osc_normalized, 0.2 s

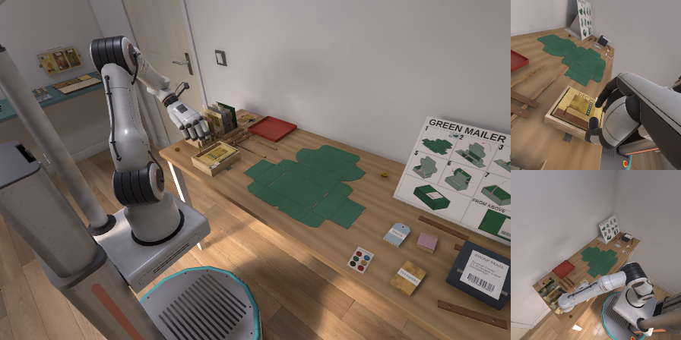R 458 249 120, 11 -10 -99, -8 -99 9, 14, tips 25 41 155, 26 91 156, 8 62 111, -14 57 94, -30 55 84. Base. Camera -144 -700 749, 55 58 -60, 66 -74 -10

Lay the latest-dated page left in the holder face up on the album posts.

[0.000, 0.000, 0.000, 0.000, 0.000, 0.000, 0.80, 0.000, 0.000, 0.000, 0.000, 0.000, 0.000, 0.000, -0.001, -0.010, 0.000, 0.000, 0.000, 0.000, 0.000, 0.000, 0.000, 0.000, 0.000]
